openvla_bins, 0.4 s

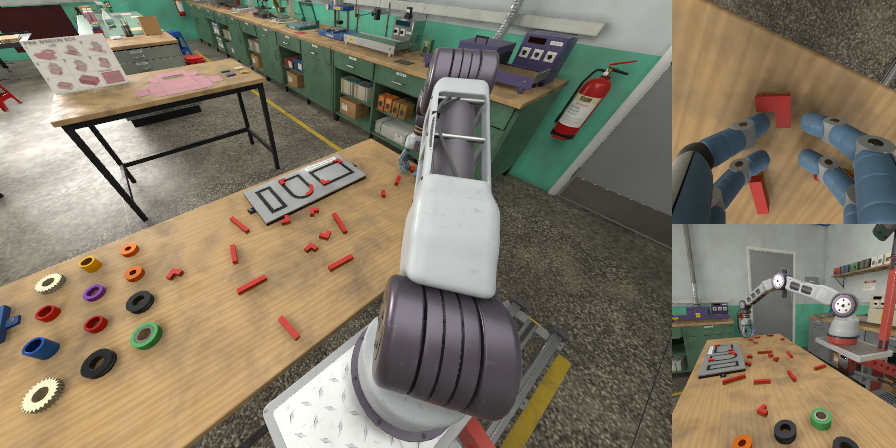R 301 -217 948, -2 70 71, 88 35 -32, 25, tips 19 -19 147, 18 22 146, -18 21 147, -18 -21 146. Base. Head -36 47. Camera 574, 0 -68 -74

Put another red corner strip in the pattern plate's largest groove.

128 130 130 128 127 127 21 128 134 128 128 123 128 128 123 128 128 132 128 128 128 128 128 128
